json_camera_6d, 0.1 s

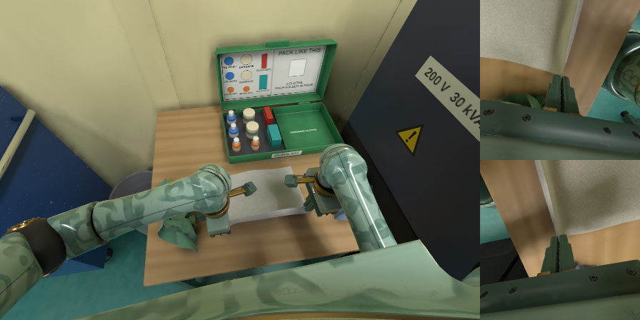R 193 129 612, -6 56 82, -17 -82 55, 2. L -48 166 586, 6 54 84, 17 82 -54, 2. Base. Head -11 56. Camera 660, 0 -56 -83
{"right": {"position": [0.193, 0.129, 0.612], "rotation": [-0.983, 0.111, -0.144, -0.173, -0.819, 0.547], "gripper": 0.002}, "left": {"position": [-0.048, 0.166, 0.586], "rotation": [0.983, -0.178, 0.048, 0.175, 0.820, -0.545], "gripper": 0.002}, "base": [0.000, 0.000, 0.000], "head": [-0.199, 0.980]}

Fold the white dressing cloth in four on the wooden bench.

{"right": {"position": [0.190, 0.108, 0.615], "rotation": [-0.983, 0.109, -0.148, -0.173, -0.819, 0.547], "gripper": 0.001}, "left": {"position": [-0.052, 0.145, 0.588], "rotation": [0.982, -0.186, 0.043, 0.179, 0.821, -0.542], "gripper": 0.000}, "base": [0.000, 0.000, 0.001], "head": [-0.198, 0.980]}
